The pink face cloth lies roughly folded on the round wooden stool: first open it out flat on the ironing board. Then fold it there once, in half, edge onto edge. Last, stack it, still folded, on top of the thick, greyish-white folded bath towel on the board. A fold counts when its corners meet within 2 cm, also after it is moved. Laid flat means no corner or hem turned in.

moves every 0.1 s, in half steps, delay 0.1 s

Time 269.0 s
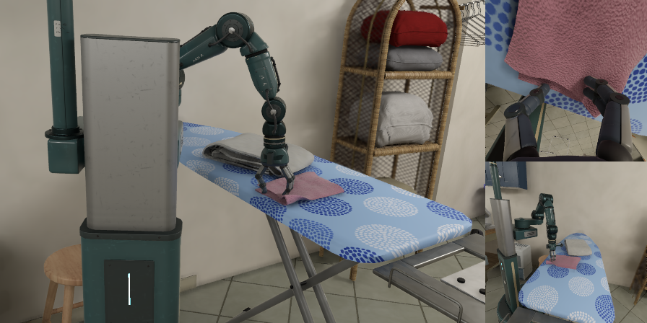C517 R528614573509600497592491461050t500468622i510533623m490533623e495508580

R501504492500520503500t500487500m500509500
R500504493500520500500t500489499
R500504493500518500500t500496500
R500504493501516502500t500510500i500493500m500492500
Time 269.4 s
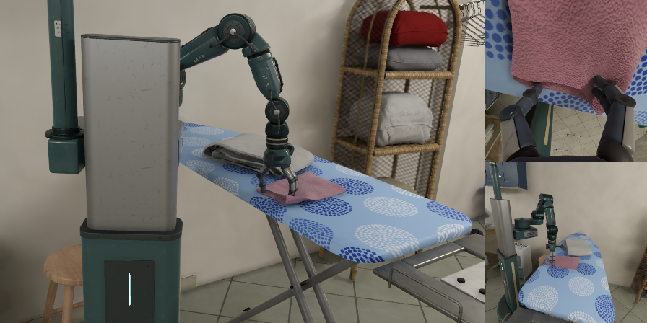C517 R529614572507600496584492447073t500457622i510544623m490545623e496509579

R500504493501516502500t500522498i500484499m500483499
Rt500532494i500476498m500475498
Rt500526494
Rt500517496i500483497m500482497
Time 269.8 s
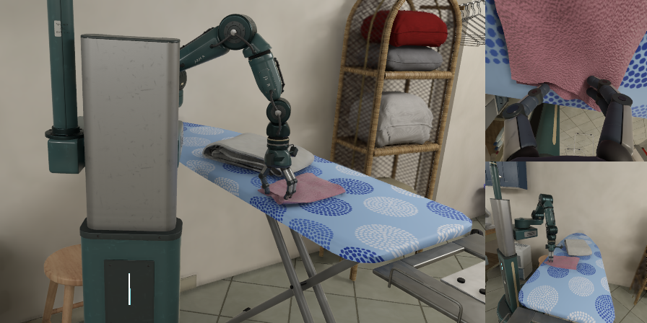C517 R529614571505600496580493440043t500475620i510532623m490532623e496509579

Rt500506500i500490498m500489498
Rt500500503i500494500m500494500
Rt500498503i500498501
R497498500t500497502i500500501m500499501
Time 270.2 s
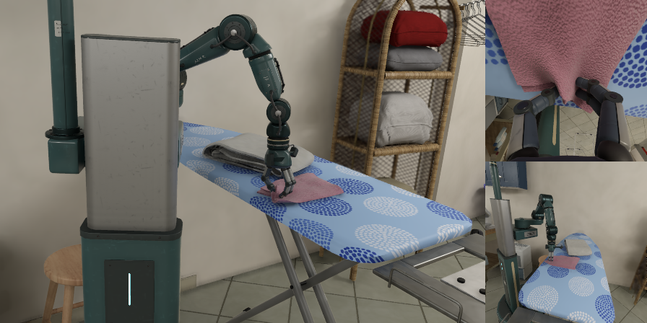C517 R529615570506600496580493440016t500489618i510518621m490519621e496509579

R497484500502502503500t500498502i500500501
R500468500504500505500m500499501
R502450503505494506500t500498501i500500501m500500501
R503440510506486508500t500491501i500504501m500504501
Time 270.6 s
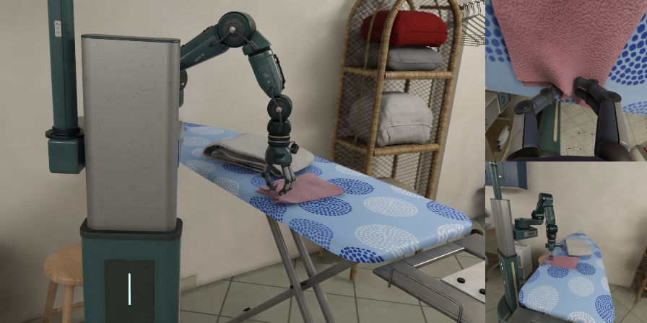C517 R529610571503600497580496440019t500485621i510518622m490519622e494505579

R507440525505470506500t500483501i500513501m500513501
R512444536504454505500t500476500i500520500m500520500
R515448546504442502500t500482500i500517500m500517500
R516448551503436500500
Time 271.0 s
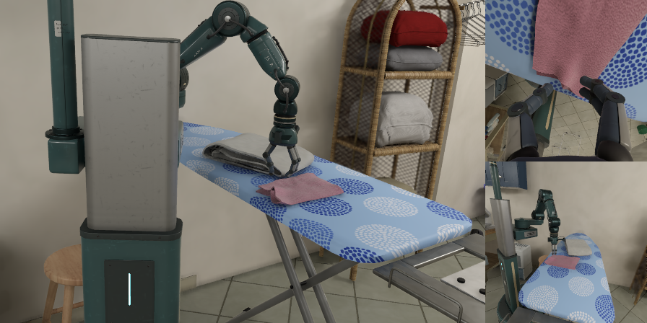C517 R532597577499600501593501464052t500466622i510532624m490532624e490500583

R516446551503436500500
R516448551506436501500
R516448551506436501500
R518448549504438499500
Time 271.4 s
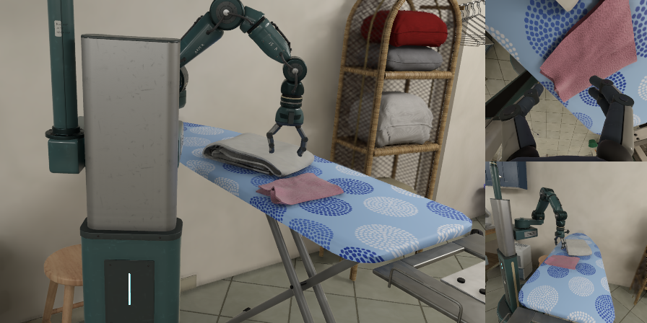C517 R535587587498600503600502507065t500460622i510539623m490539623e488497587

R516452543504442499500
R512460539503450500500
R509470528503464500500
R505480516503476500500
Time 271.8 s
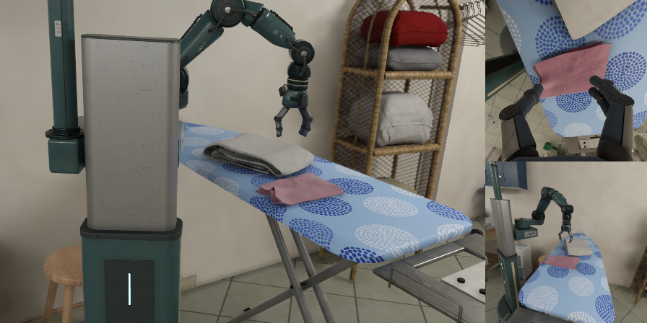C517 R539576597497600504587501549065t500460622i510539623m490539623e488496590

R500490507502488499500
hold
hold
hold
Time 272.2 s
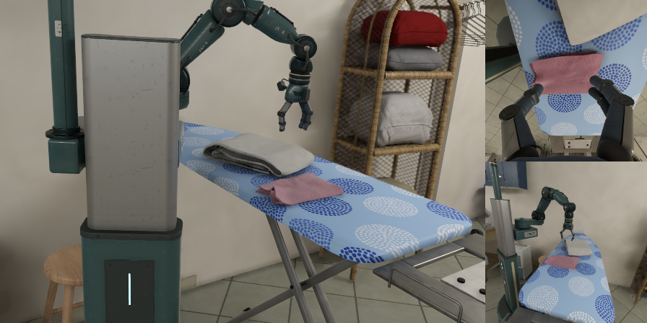C517 R539574600497600505581500558065t500460622i510539623m490539623e488496591

R505512504500504500500t500501500
R511528511499510498500t500506500i500496500m500496500
R520546520499514498500t500502500i500498500m500497500
R525562526498518497500t500507500i500495500m500495500
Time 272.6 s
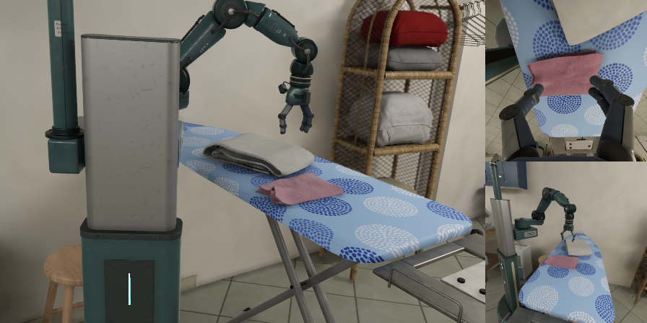C517 R541578602497600504584500554061t500463622i510538623m490538623e492499592

R528568529498522497500t500499500i500499500m500499500
R529570531498522497500
R530568530498520497500i500501500m500501500
R526564528496520495500
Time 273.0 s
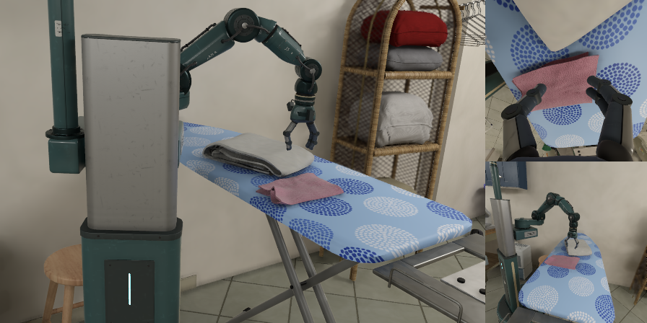C517 R548594608499600502591500540058t500463622i510536623m490536623e501509597

R520550523498516497500
R514534515500510497500
R506516505500506497500
hold
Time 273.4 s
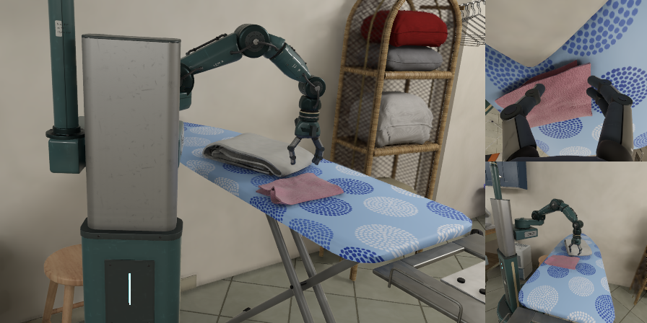C517 R553603613501600500595499531059t500462622i510536623m490536623e505516600

hold
hold
R499510498
R499522498500502500500
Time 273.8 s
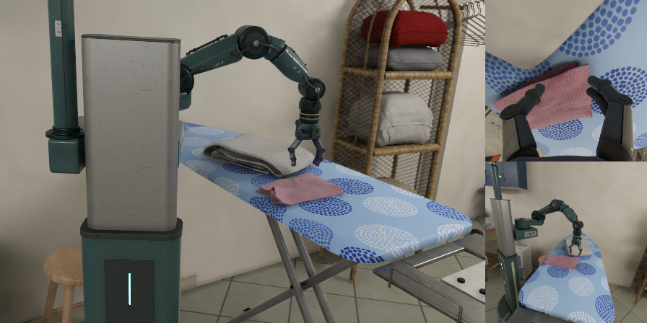C517 R553604613501600500595499530059t500462622i510536623m490536623e505516600

R500524500
R499524498500502500500
R499524498
R497524500
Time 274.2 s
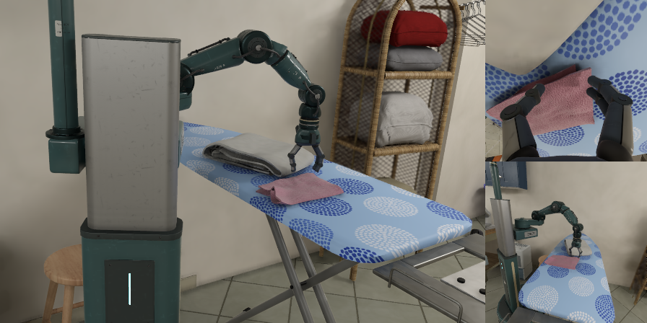C517 R553610613501600500596499528059t500462622i510536623m490536623e507520600

R497524500
R499522498
R499512498
Rm500501500
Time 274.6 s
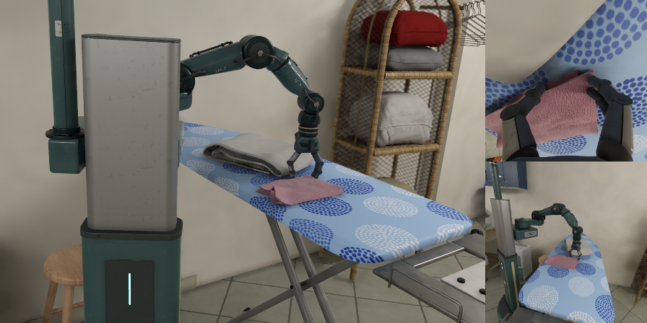C517 R553615613501600500596499529059t500462622i510536623m490535623e508523601

hold
Rm500502500
Rt500504500i500496500m500496500
R498502501t500505500i500495500m500495500
Rt500505500
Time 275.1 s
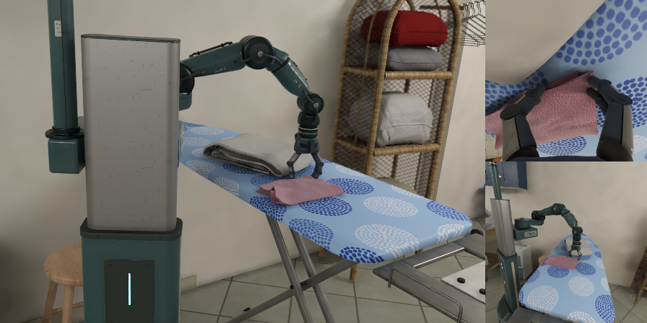C517 R553615613502600500596498529057t500463622i510535623m490535623e508523601

R498502501501502502500t500505500i500495500m500495500
R498502501t500505500i500495500m500495500
R500502503t500506499
R500502503500502500500t500519496i500486497m500485498
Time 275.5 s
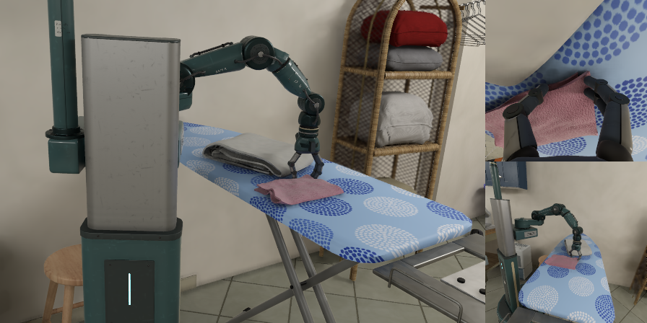C517 R553615614501600501596498528048t500468622i510530623m490532622e508523601

R500502503t500530490i500477494m500476495
Rt500525491i500479494
R497500500t500511497i500488498m500487498
Rt500499503i500496501m500496501
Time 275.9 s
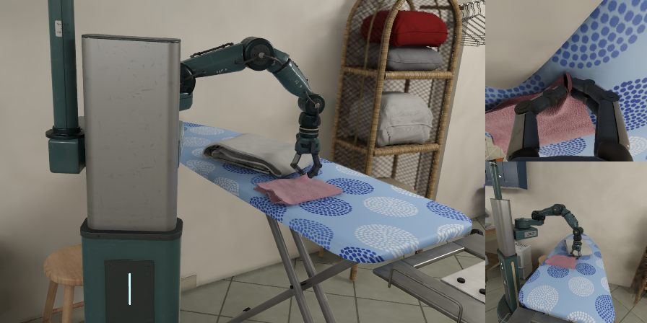C517 R554615615502600501596498527003t500494615i510511619m490511619e509524601

Rt500496505i500499502m500500502
Rt500496504i500500502m500501502
Rt500497503
Ri500501501m500501502
R497498500t500498501
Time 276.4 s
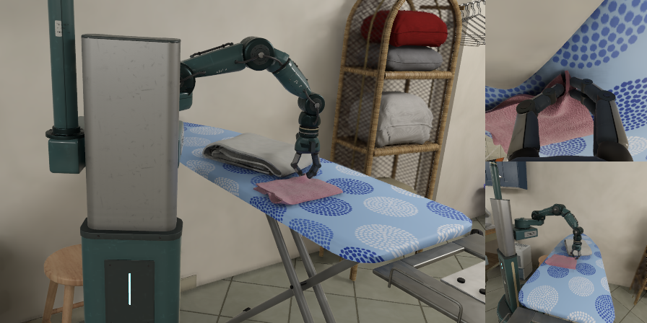C517 R554615615501600501596498527007t500489620i510511622m490511621e509524601

R497484500
R498468497t500498501m500502501
R496452495500500503500i500501501
R494440492500496503500
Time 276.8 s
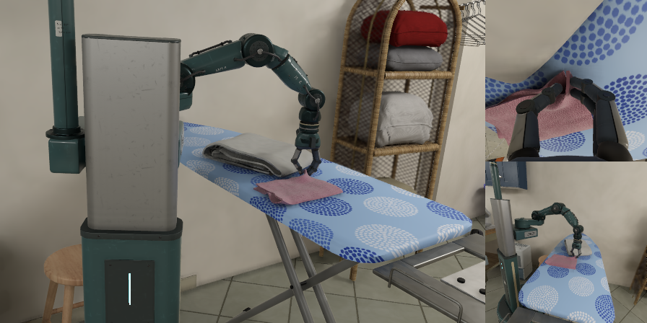C517 R553609614501600501596499527010t500487621i510512622m490512622e507520601

R484432479498488501500
R472428464500482500500t500495501i500505501m500505501e461448482
R462420454500474500500t500487501i500513500m500513501
R457416447500470500500t500485500i500515500m500515500
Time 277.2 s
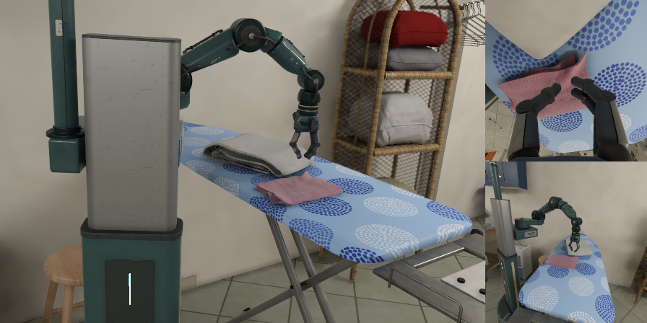C517 R548593608501600501592499540020t500482622i510517623m490517623e499508597

R460422448498470501500t500489500
R466432456500474503500m500506500
R474450467500482503500
R483466478498488501500t500499500
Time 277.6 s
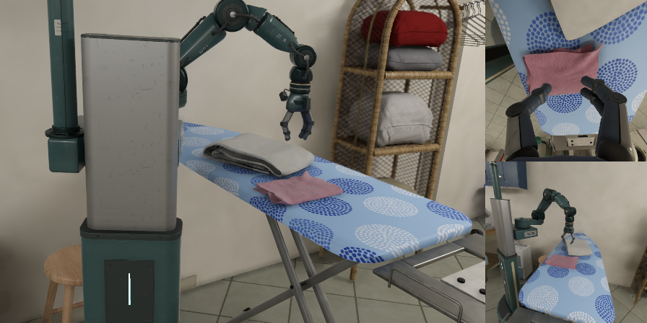C517 R541578598500600501583500556042t500472622i510528623m490528623e489497592

R491484489
R496496495500498500500
hold
hold
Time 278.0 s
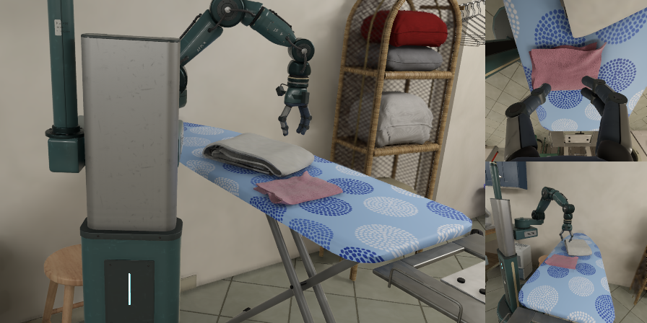C517 R540576597500600500581500559042t500471622i510528623m490528623e487496591

R506508508t500496500i500504500m500504500
R512518516502500499500t500487500i500512500m500513500
R517526522502500496500t500480500i500520500m500521500
R520530525502500496500t500481500i500519500m500520500
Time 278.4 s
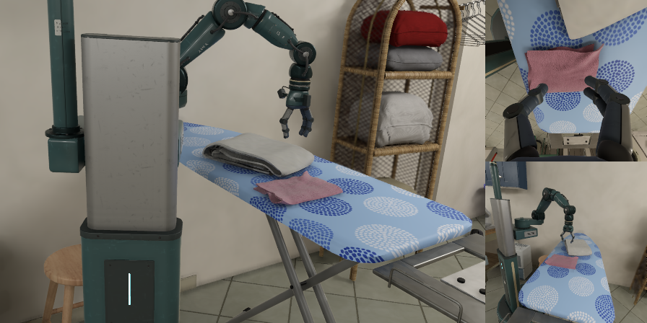C517 R542580600501600501581499559064t500460623i510539624m490539624e490498592

R521530527503500498500
R521530527504500495500
R520530525504500495500
R520530525504500495500
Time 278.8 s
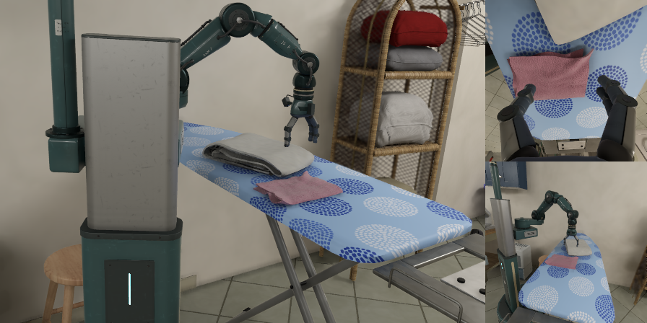C517 R547587606504600503581495559088t500448622i510551623m490551624e495503595

R522532526
R521532527503500498500
R520530525504500495500
R520530525504500495500
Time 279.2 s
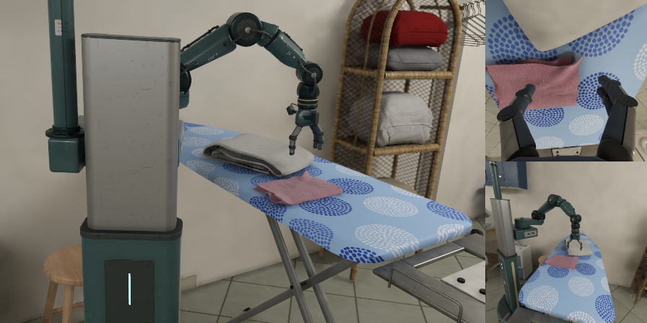C517 R553594612506600505581492559089t500448622i510551623m490552623e500509598

R520530525
R520530525502500496500
R517526522504500495500
R513520517
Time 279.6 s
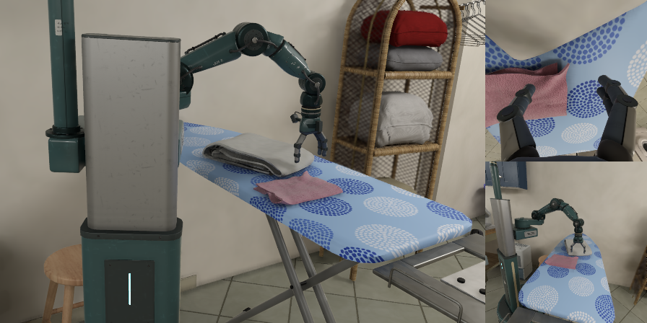C517 R557600618508599506580490559089t500448622i510551623m490552623e504514600

R506510508
hold
hold
hold
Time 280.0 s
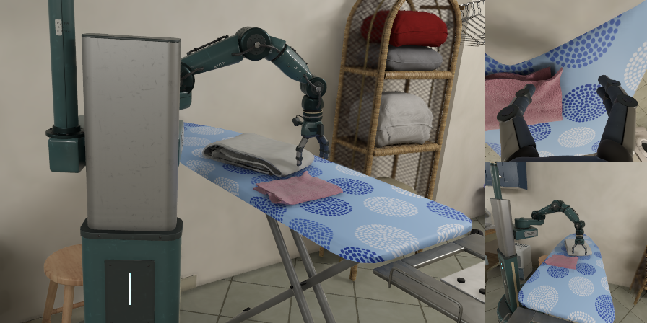C517 R558602620509599507580489558089t500448622i510551623m490552623e505517601

hold
R499510498
R497520500
R497524500502500499500
R496524498
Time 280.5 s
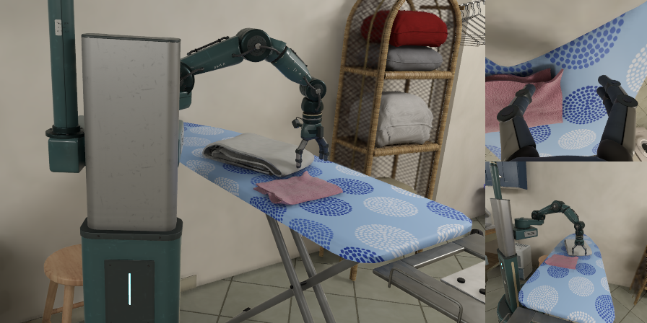C517 R558605620509599507580488558089t500448622i510551623m490552623e506519602

R496524498
R496524498
R496524498
R497522500
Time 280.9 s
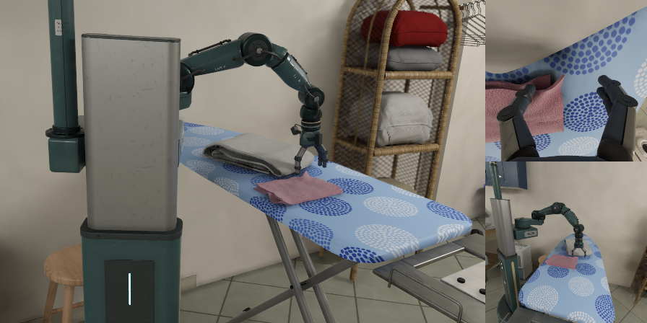C517 R558611620510599507580488558089t500448622i510551623m490552623e507522602

R497512500
hold
hold
R508500507500502497500
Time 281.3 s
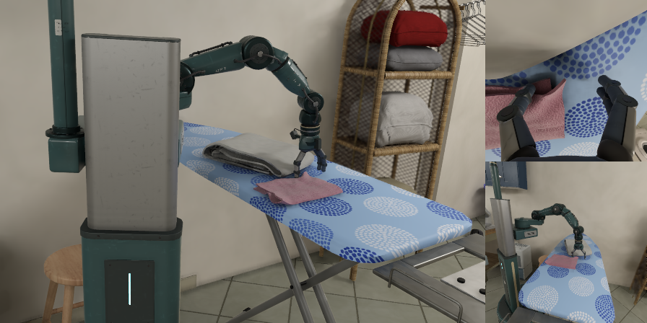C517 R558613620509599507580488558089t500448622i510551623m490552623e508523602

R517500515t500499500
R518494517
R517484515
R509468508t500502501
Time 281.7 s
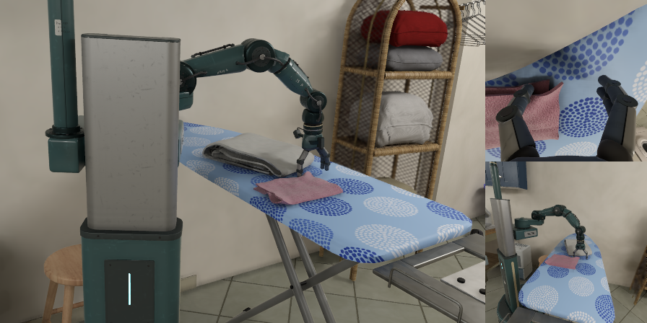C517 R561613623510599507581488558090t500446622i510551623m490552623e509525603

R501456502t500501500
R497454500
R497462500
R499478498
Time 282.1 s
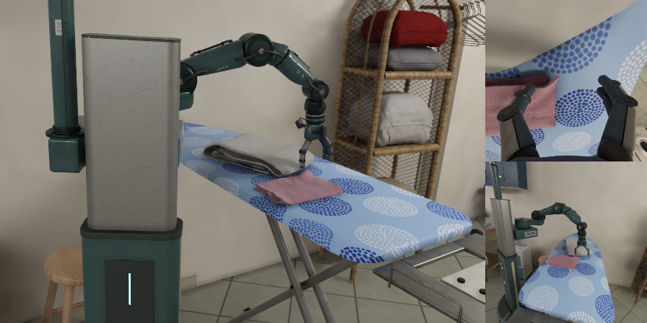C517 R562604624511599507581487558089t500448622i510551623m490552623e508521603

hold
R499498498
hold
R496498498t500504500i500496500m500497500
R491494489500508503500t500512500i500489500m500489500
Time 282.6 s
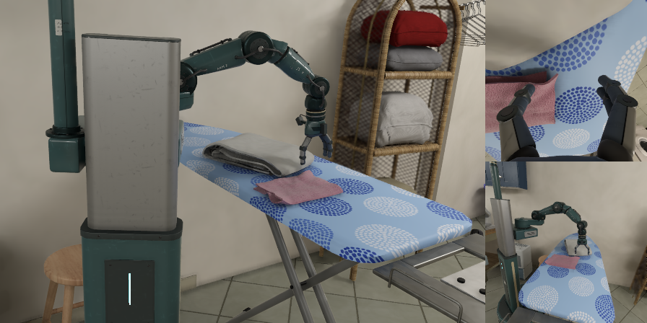C517 R562602624511599507581487558088t500448622i510550623m490551623e507520603

R484490479500520503500i500489500m500489500
R478486471500528503500t500509500i500489500m500489500
R474484467498532504500t500505500i500489500m500489500
R475484464498534504500t500504500i500495500m500489500
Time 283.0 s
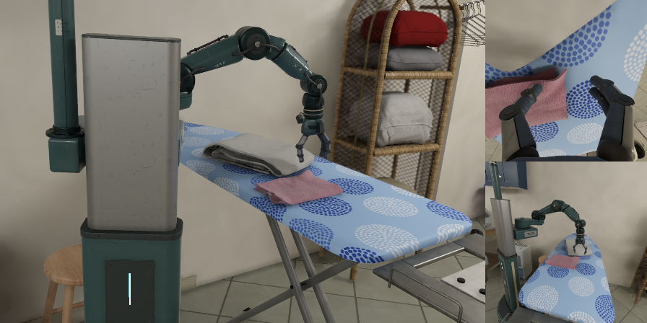C517 R559600619509599505589489544065t500459622i510538623m490539623e505517602

R474484467499536506500t500505500i500495500m500495500
R474484467499536506500t500507500i500496500m500496500
R475484464498534504500t500499500m500497499
R475484464498534504500t500512498i500486498m500487498
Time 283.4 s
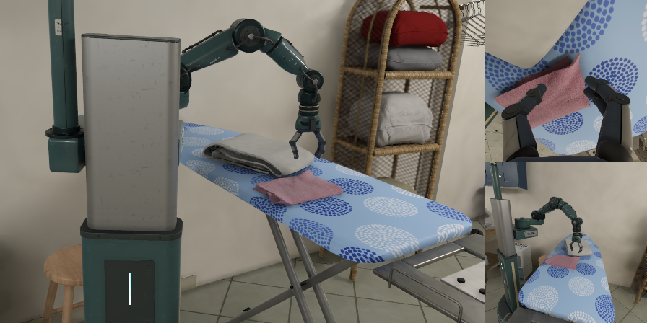C517 R553597612507600502598493518052t500465622i510532623m490532623e501512599

R473484465499536506500t500502500i500498500m500498500
R472490466499542506500t500515498i500491499m500492499
R468498469498548504500t500499501i500505501m500505501
R465510471498554501500i500505500
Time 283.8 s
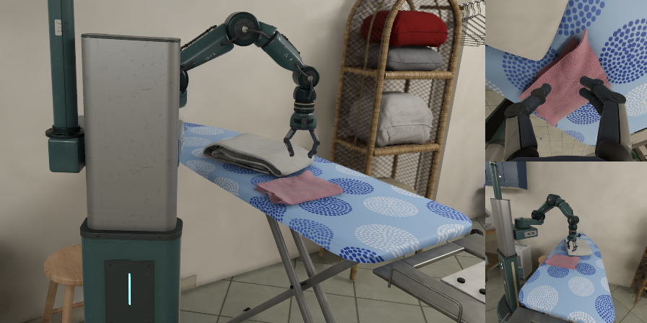C517 R546595604504600500599496483035t500475622i510524623m490524623e497507596

R462520474500562500500e478502494
R462522477500566500500t500497500m500503500
R463524478500564500500
R467526480500556500500
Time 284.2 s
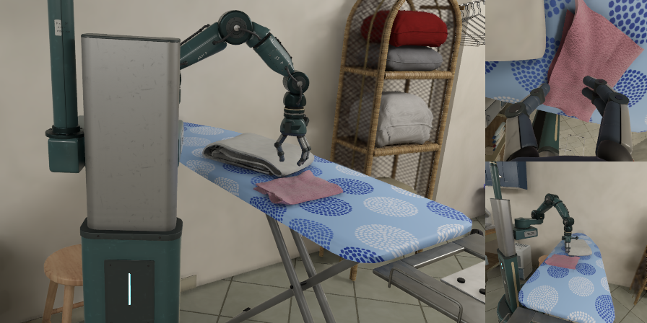C517 R538600599503600498579497439046t500469622i510530623m490530623e493507594

R472526484500548500500
R481528489500534500500
R490532493498520501500
R495534496500510500500
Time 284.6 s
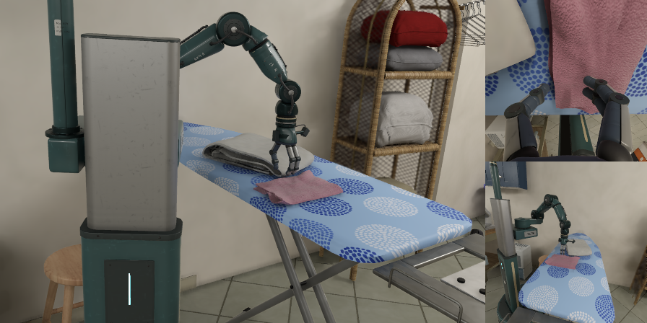C517 R534607596502600497560497420047t500469622i510530623m490530623e493509594

R499534498500504500500
R499532498
R500528500
R500516500
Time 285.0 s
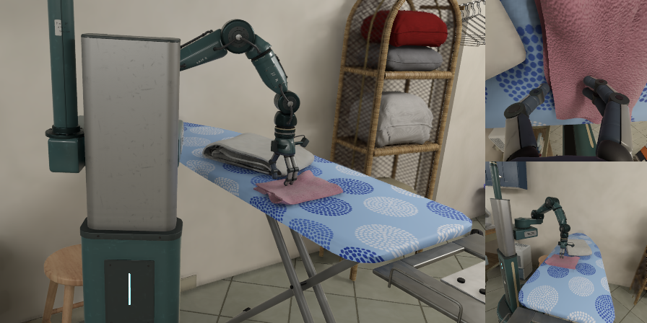C517 R534613596502600497559497419047t500469622i510530623m490530623e495512594

hold
hold
R499502498t500504500i500496500m500496500
R500502497t500505500m500495500
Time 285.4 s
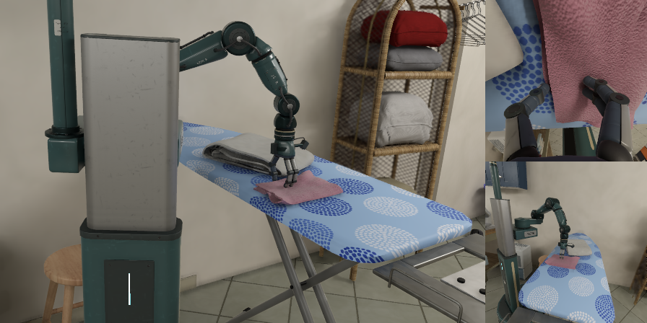C517 R534614596502600497559496419046t500469622i510530623m490530623e496514594

R502502496t500505500i500495500
R502502496t500505500m500495500
R500502497t500505500i500496501
R500502497t500505500i500496501m500495501
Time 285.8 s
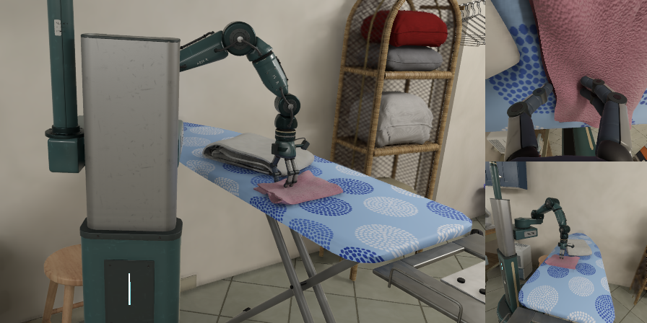C517 R535614595502600497559496419037t500474622i510526623m490526623e496514594

R502502496t500506499i500496500m500495500
R502502496t500506500i500495500m500495500
R502502496t500506500i500495500m500494500
R502502496t500506500i500495500
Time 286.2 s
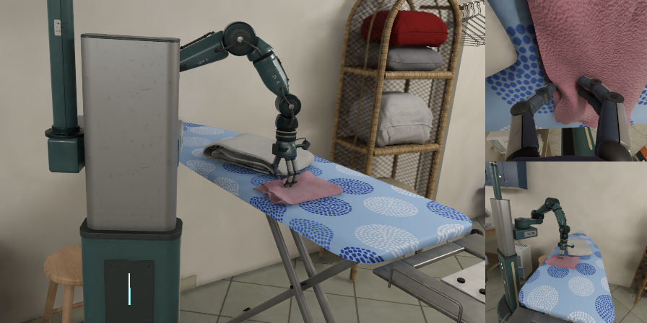C517 R535614594502600497559496419028t500479623i510522623m490522623e497514593

Rt500506499i500495500m500495500
R500504497t500507499i500495500m500494500
R502504496i500495500
R502502496t500506500i500495500m500494500
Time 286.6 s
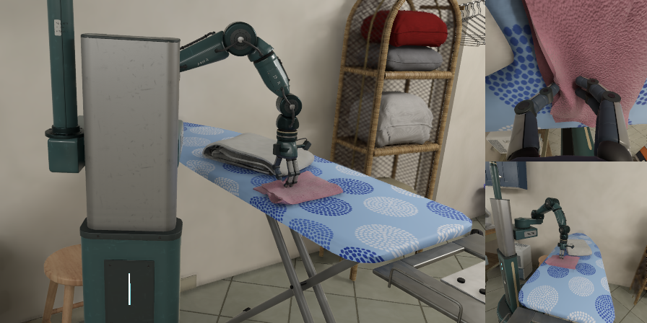C517 R536614594502600497559496419020t500484622i510519623m490518623e497514593

Rt500505500i500495500m500494500
Rt500506500i500495500m500494500
Rt500502499i500494500m500493499
Rm500498499
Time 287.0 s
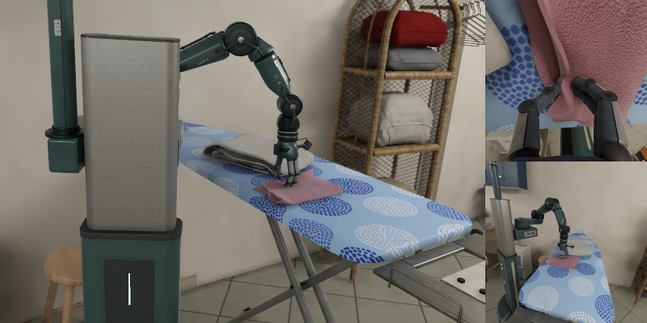C517 R536614593502600497559496419015t500486624i510516624m490515624e497514592

R500494497500500500500i500493499m500498499
R501484494t500503499i500497499m500498499
R501478492499500498500t500515494i500490496m500489496
R503472490498500497500t500525486i500482491m500480491
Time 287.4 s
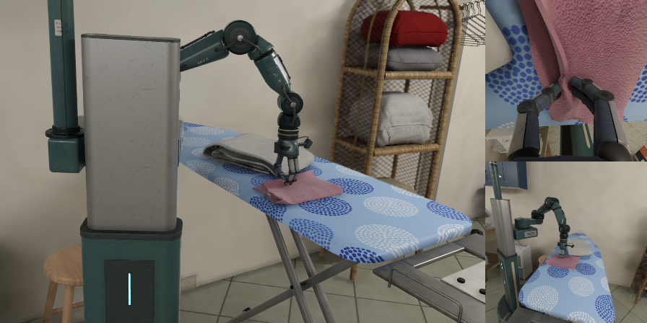C517 R537612593503600496559496419011t500487623i510512623m490514623e497513592

R503472490t500529480i500477487m500476487
R503476490497500500500t500526482i500479489m500479489
R500486493t500524484i500480490m500481491
R500494497
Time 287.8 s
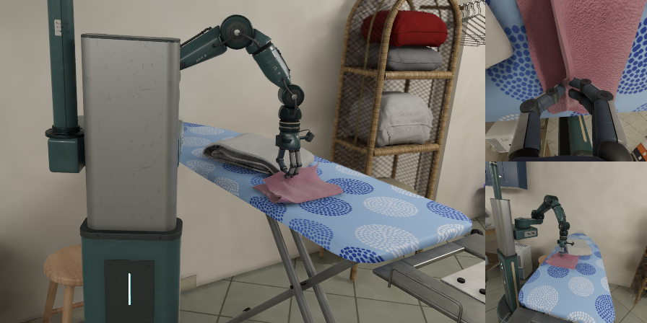C517 R537606591504600494558493419001t500493620i510509622m490508621e495509591

hold
Rt500523485i500481491m500482491
hold
Rt500523486i500482491m500483491
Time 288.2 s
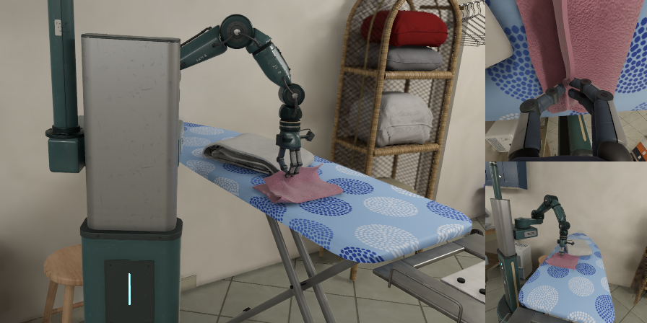C517 R538606591504600494558493419001t500493620i510509622m490508622e495509591

hold
Rt500522486
hold
R495496496
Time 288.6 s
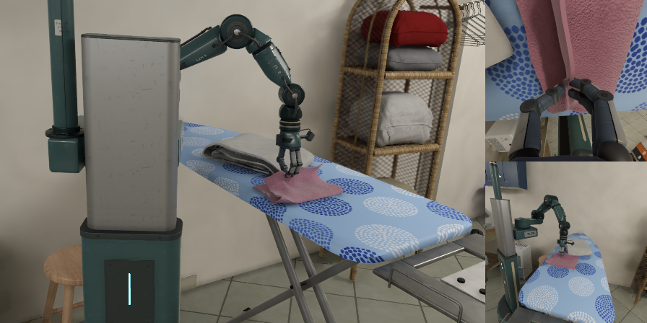C517 R538606591504600494558493419001t500493620i510509622m490508622e495509591

R490490490500498500500m500483492
R485490484500496500500
R478498481500496500500
R476508488500496500500
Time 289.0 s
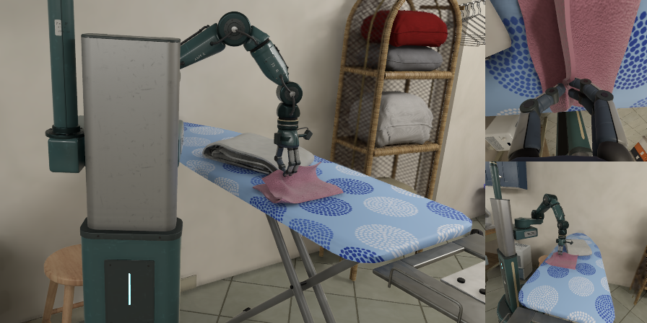C517 R535605588504600494560493420002t500493620i510509622m490508622e492507590

R480516497t500522487i500483492m500484492
R488520504500498500500
R495522506
R498518507t500521487
